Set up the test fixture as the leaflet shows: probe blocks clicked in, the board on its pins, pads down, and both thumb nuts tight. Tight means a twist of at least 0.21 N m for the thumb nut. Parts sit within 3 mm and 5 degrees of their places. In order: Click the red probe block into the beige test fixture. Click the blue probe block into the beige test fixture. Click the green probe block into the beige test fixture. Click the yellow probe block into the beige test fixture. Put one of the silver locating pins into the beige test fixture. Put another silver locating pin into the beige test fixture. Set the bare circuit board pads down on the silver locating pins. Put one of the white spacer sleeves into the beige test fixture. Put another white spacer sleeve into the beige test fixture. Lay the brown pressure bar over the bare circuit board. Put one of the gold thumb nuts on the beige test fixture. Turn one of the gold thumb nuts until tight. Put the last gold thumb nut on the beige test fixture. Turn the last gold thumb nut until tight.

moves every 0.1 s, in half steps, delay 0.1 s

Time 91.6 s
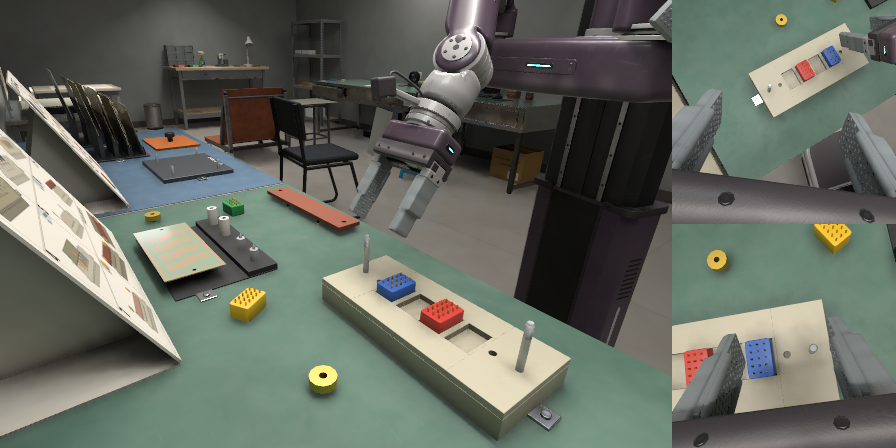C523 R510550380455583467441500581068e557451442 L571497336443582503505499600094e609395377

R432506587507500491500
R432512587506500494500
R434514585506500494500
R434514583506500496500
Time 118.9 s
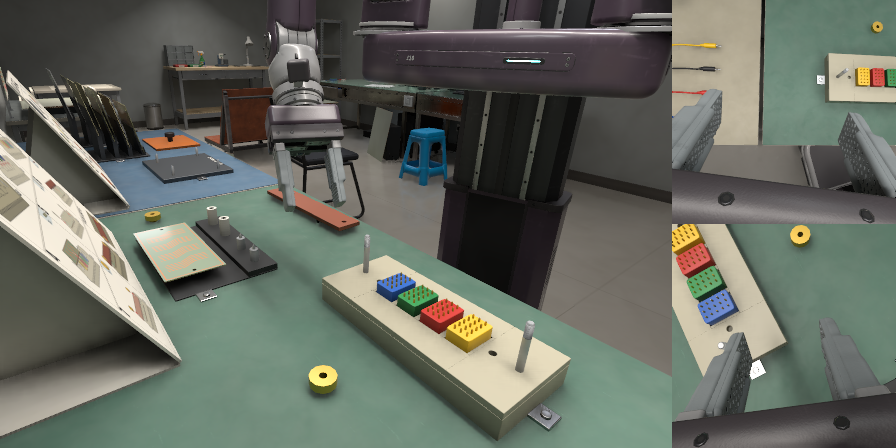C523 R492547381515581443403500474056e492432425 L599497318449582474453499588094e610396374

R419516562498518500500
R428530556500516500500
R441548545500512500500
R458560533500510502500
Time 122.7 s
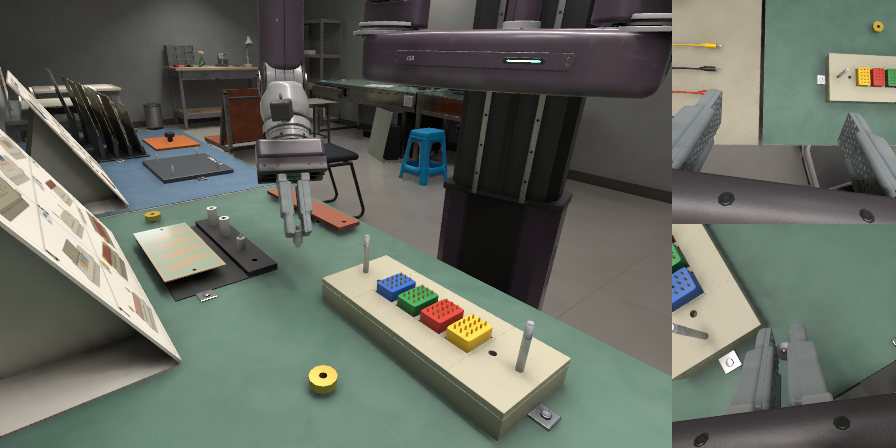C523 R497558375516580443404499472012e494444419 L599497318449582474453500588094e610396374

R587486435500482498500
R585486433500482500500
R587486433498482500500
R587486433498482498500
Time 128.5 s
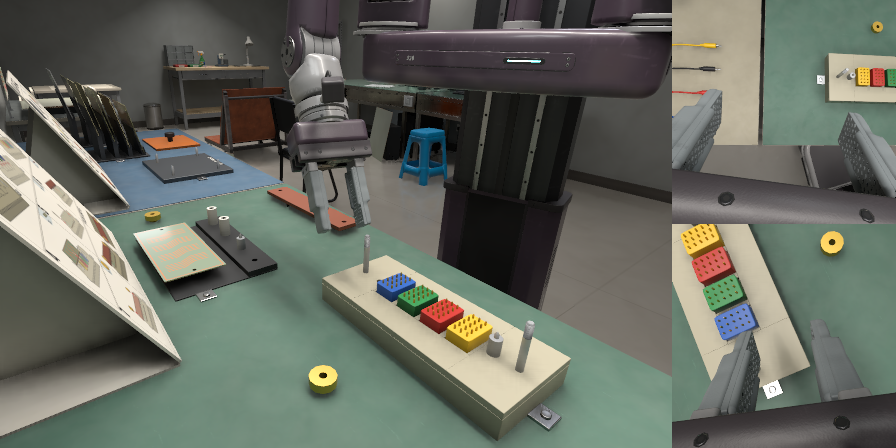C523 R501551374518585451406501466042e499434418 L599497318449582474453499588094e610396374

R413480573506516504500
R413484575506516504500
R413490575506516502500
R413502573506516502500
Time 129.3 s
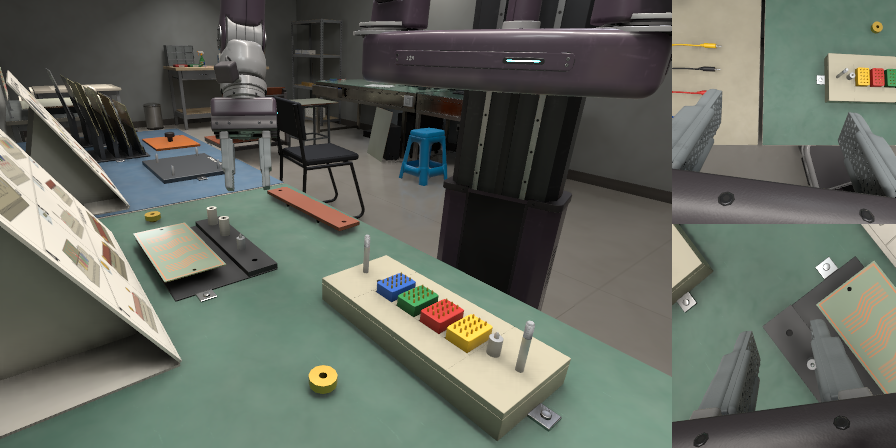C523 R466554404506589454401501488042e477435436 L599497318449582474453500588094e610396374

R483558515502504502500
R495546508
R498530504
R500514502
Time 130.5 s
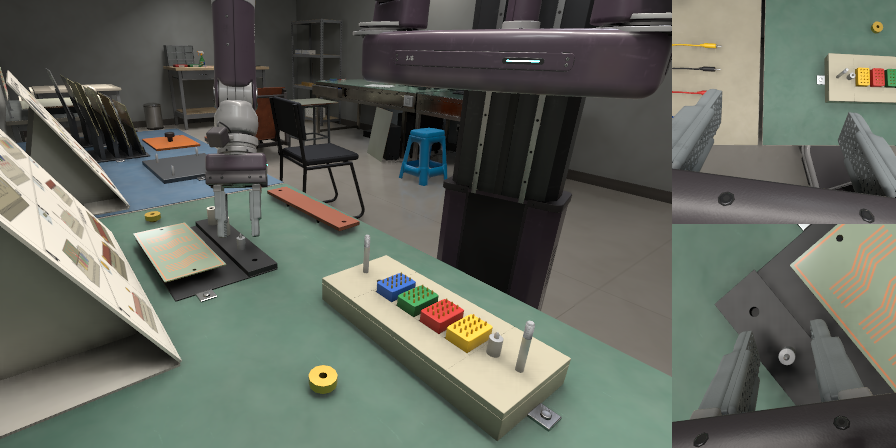C523 R464574406505589455401500490042e473453436 L598497318449582474453500588094e610396374

R502508502
hold
hold
hold
R500498500502500500465
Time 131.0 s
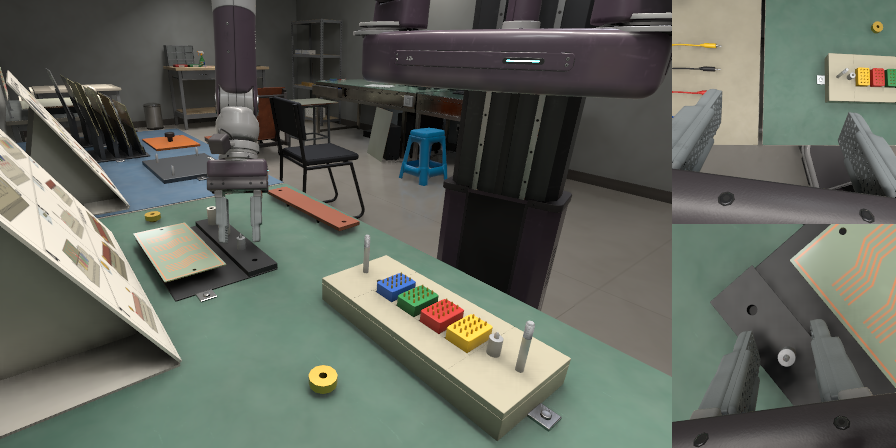C523 R464574406505589455401500490042e473454436 L599497318449582474453500588094e610396374

hold
hold
hold
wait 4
R504482500
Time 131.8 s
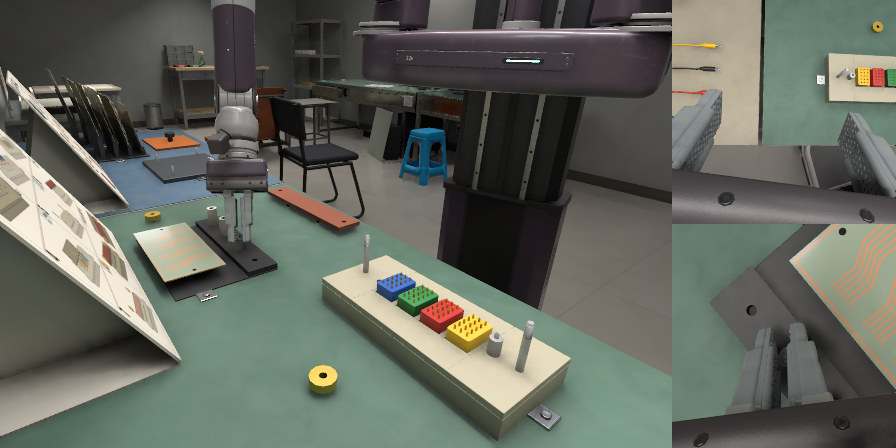C523 R464574406505589455401500490012e473454436 L599497318449582474453500588094e610396374

R510466497500498500500
R527458486500494500500
R548458472498488500500
R569458459498482500500
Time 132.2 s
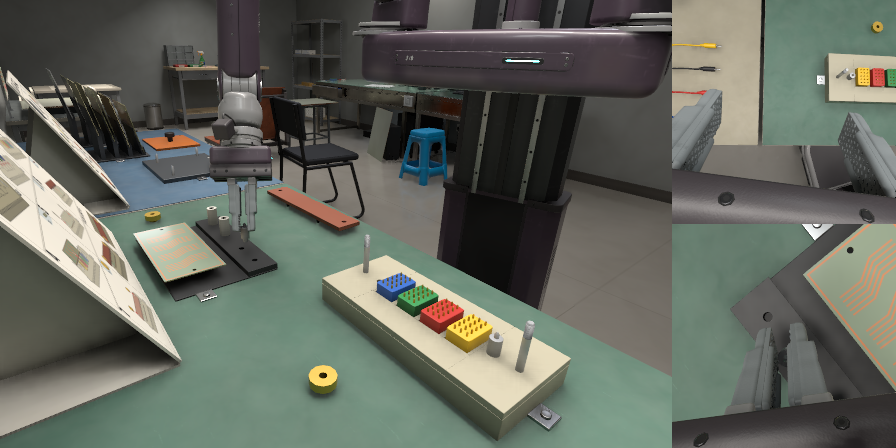C523 R471565402507589456401500484012e477446433 L598497318449582474453500588094e610396374

R583456452500478500500
R588456449500476498500
R590456449498474498500
R590456449498476498500
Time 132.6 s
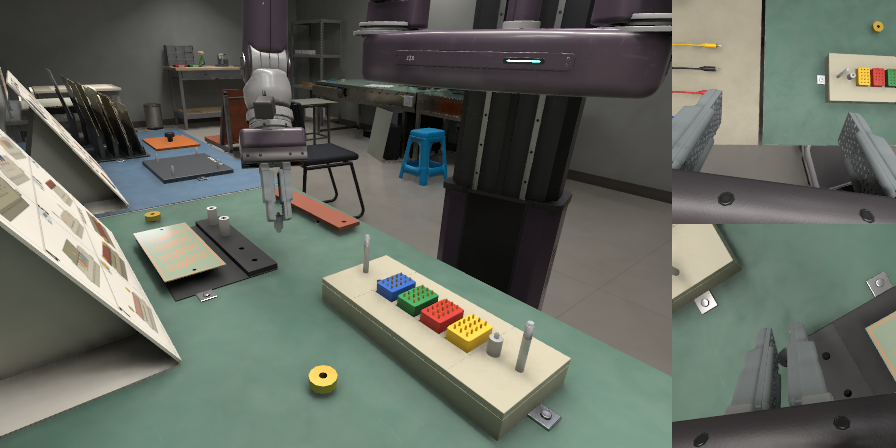C523 R489556390514590458406499467012e490437425 L599497318449582474453500588094e610396374

R588458449498476498500
R590462447498474498500
R588468449498476496500
R583484452498478496500
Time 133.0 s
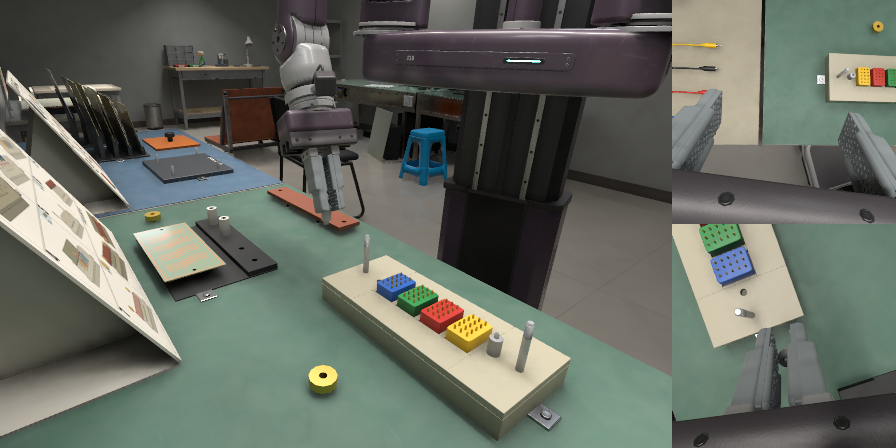C523 R508549379521589460413499452012e503430417 L599497318449582474453500588094e610396374

R571504458500480498500
R556526466500484498500e527524458
R542544475498488498500
R525552486498492500500
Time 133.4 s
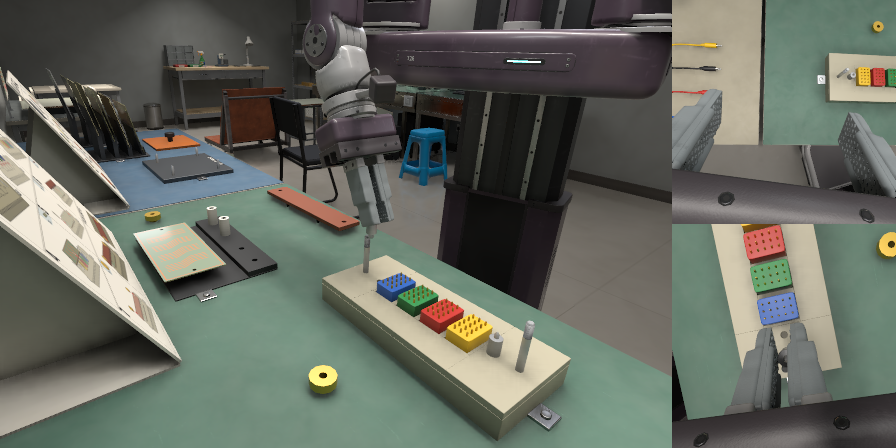C523 R519556371526589463418500442012e509435409 L599497318449582474453500588094e610396375

R512550495
R504538500
R500524502
R498512502
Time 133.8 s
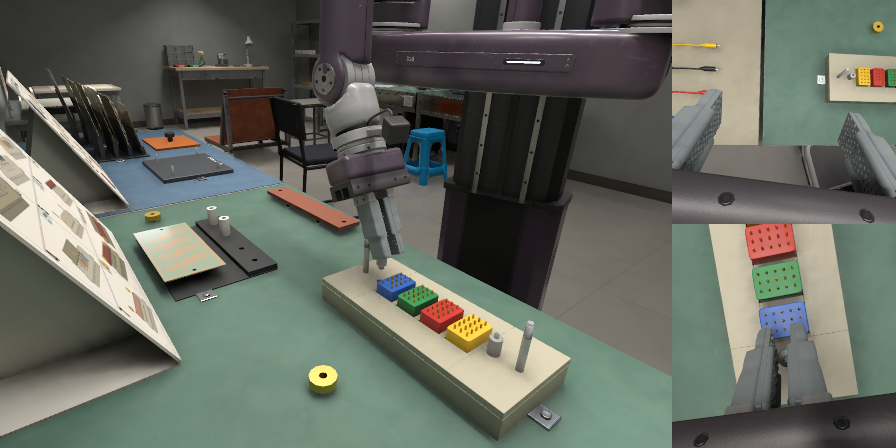C523 R520563371526589463419500442012e510443407 L599497318449582474453500588094e610396375

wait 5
R498498502
hold
hold
hold
R500500502
R500504502
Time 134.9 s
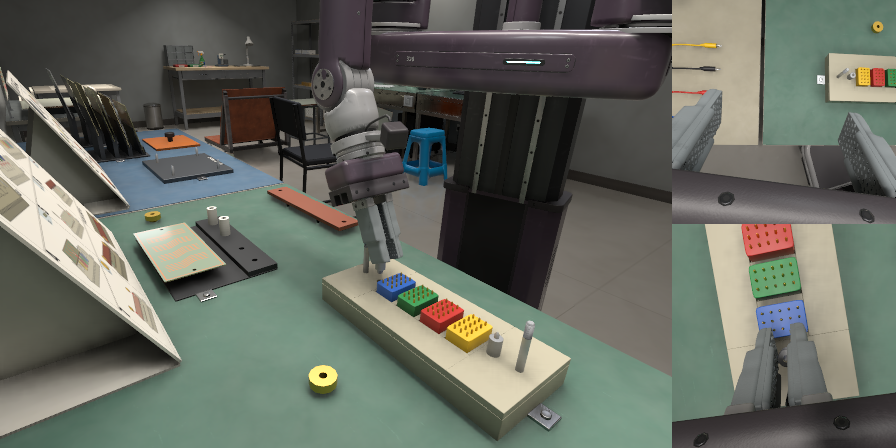C523 R520564371526589463419500442012e510444407 L599497318449582474453500588094e610396374

R500506502
R500506502498500498500
R500508502
R500510502
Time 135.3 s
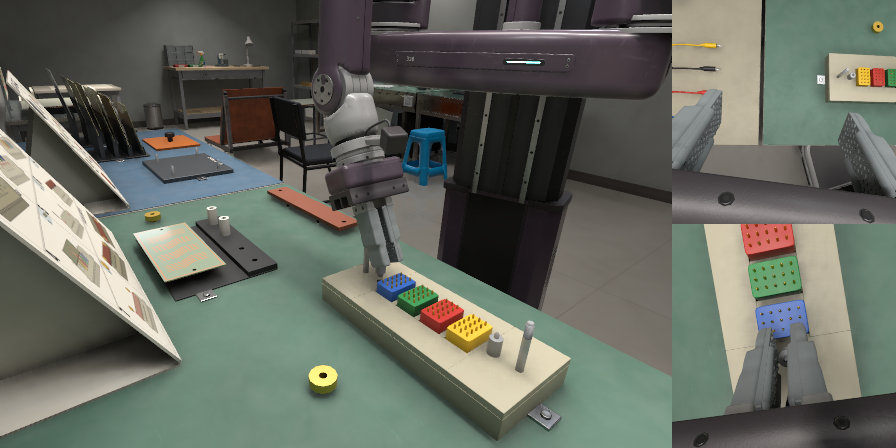C523 R520565371527589462419500442012e509446406 L599497318449582474453500588094e610396374

R500510504
R500510502
R498508502
R498508502
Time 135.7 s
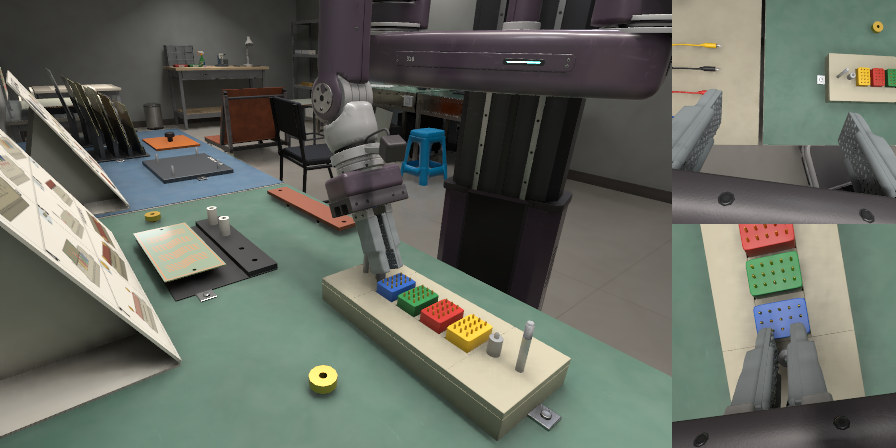C523 R520568371527589462419500442012e509448406 L599497318449582474453500588094e610396374

R500510502
R500510502
R500498502
hold
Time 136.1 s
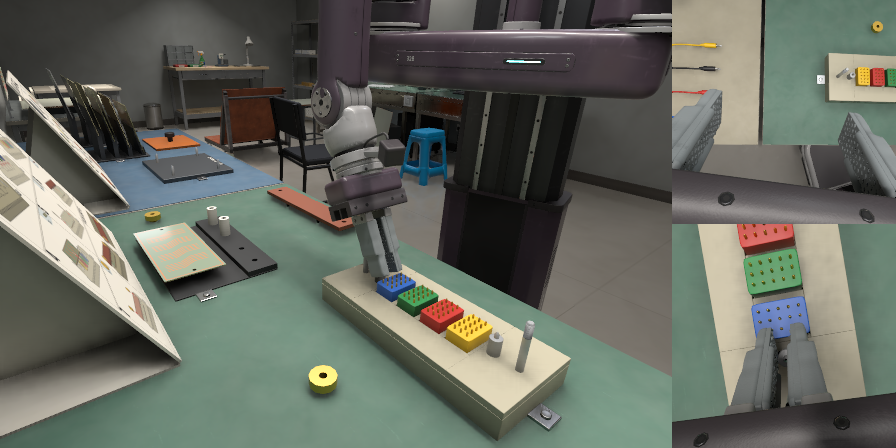C523 R520568371527589462419500442012e509449406 L599497318449582474453500588094e610396374

hold
hold
hold
hold
R500500502500500500540
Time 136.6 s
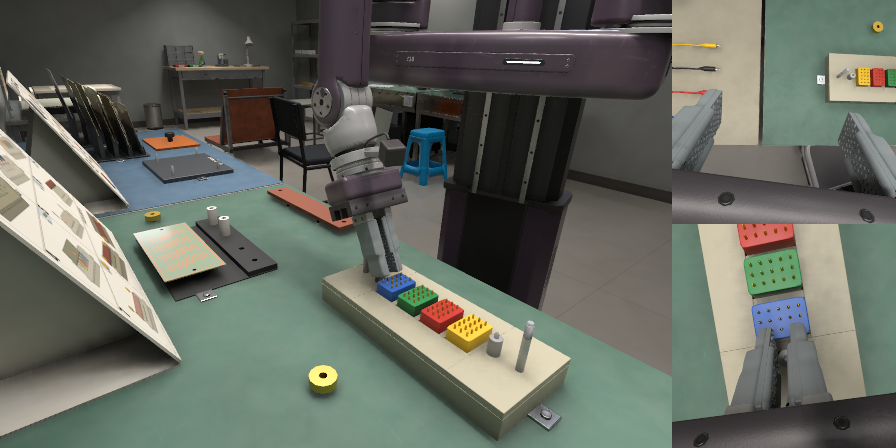C523 R520568371527589462419500442013e509449406 L599497318449582474453500588094e610396374

R500500502500500500540
R498498502500500500540
R498498502500500500540
R500498502500500500527
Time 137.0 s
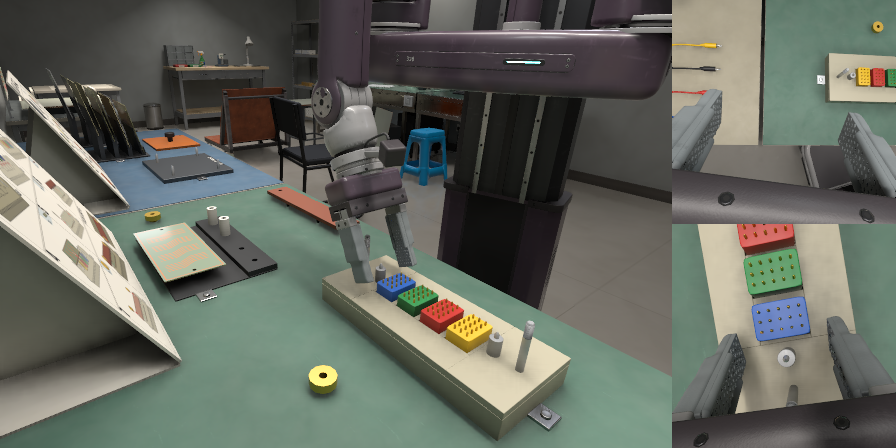C523 R520568371527589463419500442093e509449406 L599497318449582474453500588094e610396374

hold
R500496502
R498480502
R496462502
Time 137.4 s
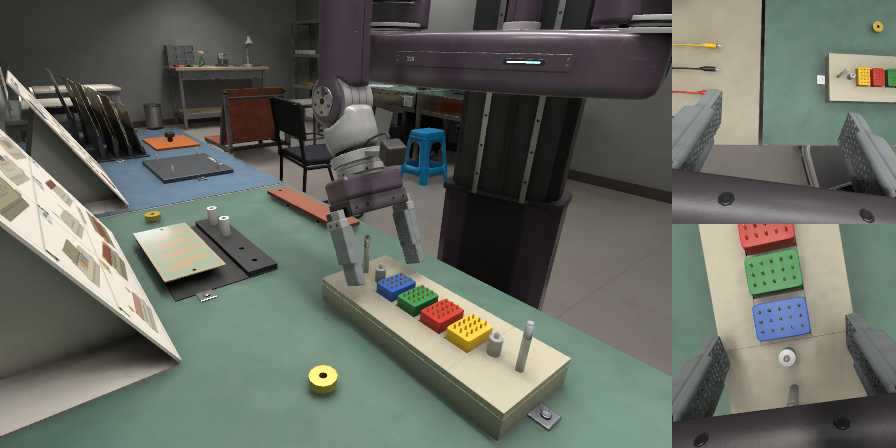C523 R520567371527589463419500442094e509447406 L599497318449582474453500588094e610396374

R486448505
R471444508
R443454514498500498500
R417468520498500496500
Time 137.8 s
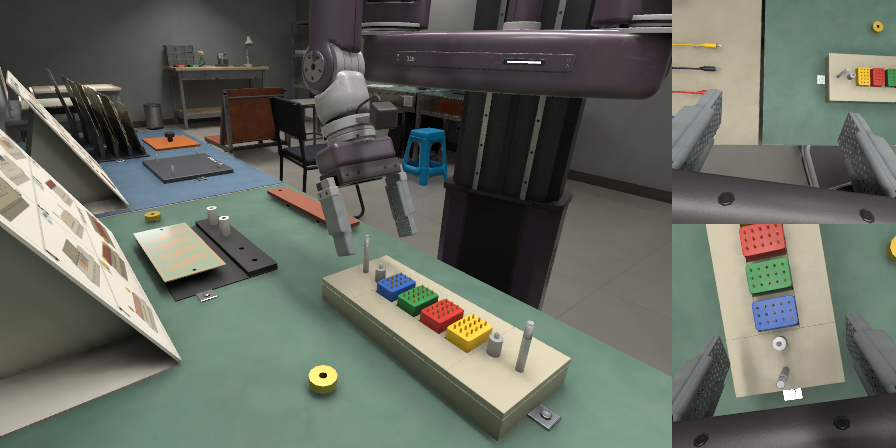C523 R511555373527588461419500442094e505437409 L599497318449582474453499588094e610396374

R400486524498500496500
R394498524498500498500
R390504524496500498500
R390506526496500498500
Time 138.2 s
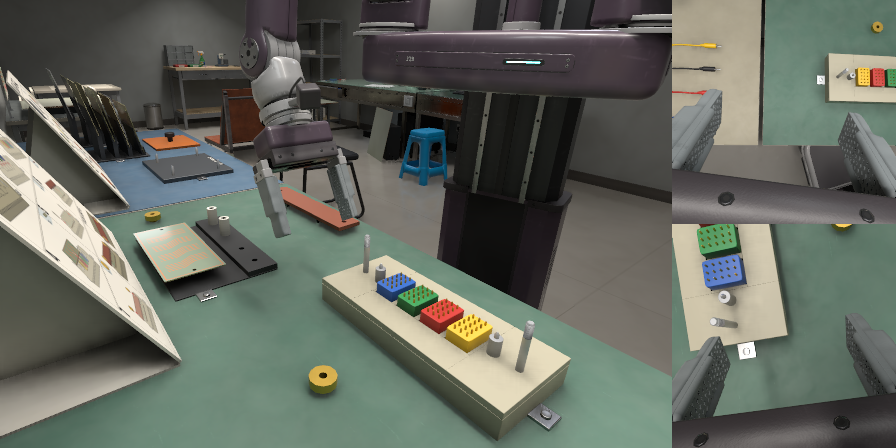C523 R491554378529587459419500441094e487437414 L599497318449582474453500588094e610396374

R390508526498500498500
R392508526498500498500
R390508526496502498500
R394514524
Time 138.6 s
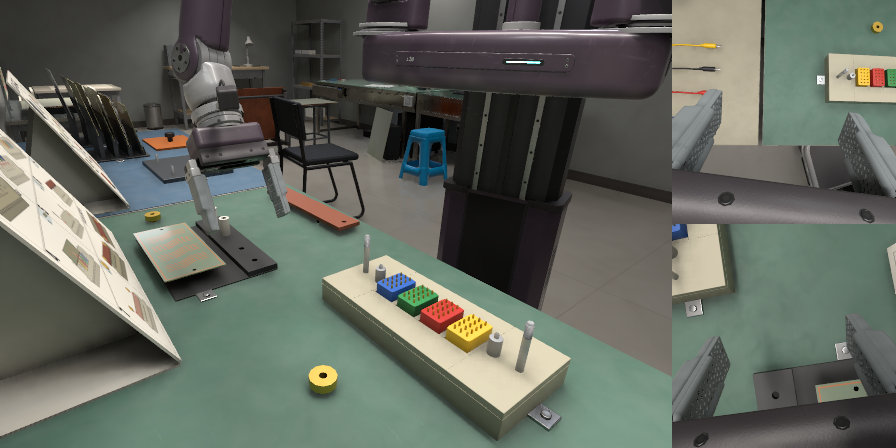C523 R465556384531585457419500442094e471442421 L598497318449582474453500588094e610396374

R403526523498500500500
R419536520498500498500
R445546514
R471548508
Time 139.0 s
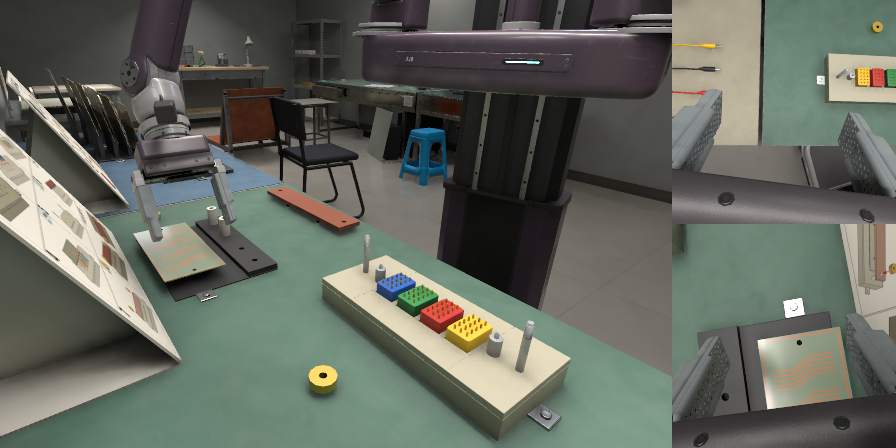C523 R451564388533584456419501442094e461453426 L598497318449582474453500588094e610396374

R488538503
R498524502
R500512502
hold
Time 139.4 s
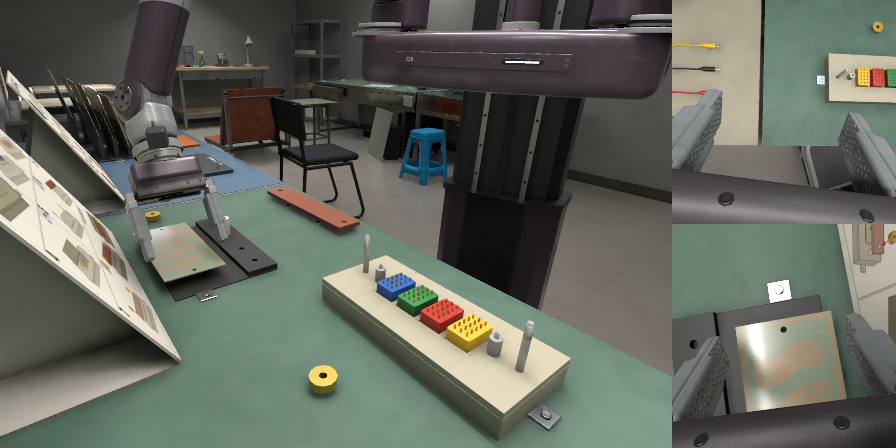C523 R449570388532584456419500442094e460459426 L598497318449582474453500588094e610396375

hold
hold
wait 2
R504498500
hold
